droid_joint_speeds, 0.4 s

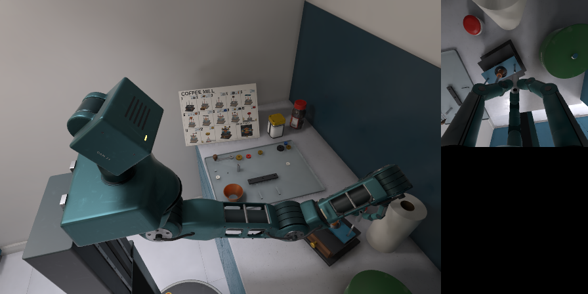R joints 8 70 60 35 -103 137, 676 -21 258, 0 0 -100, -63 -78 0, 10, tips 0 -12 152, 12 7 151, -13 7 152. Torso joints 698. Base. Camera 169 -387 991, 13 72 -68, 98 -21 -4

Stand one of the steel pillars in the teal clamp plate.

[0.00, -0.09, 0.03, -0.01, 0.05, -0.03, 1.00, 0.000, 0.000, 0.000, 0.000, 0.000, 0.000, 0.000, 0.000, -0.001, 0.000, 0.000, 0.000, 0.000]
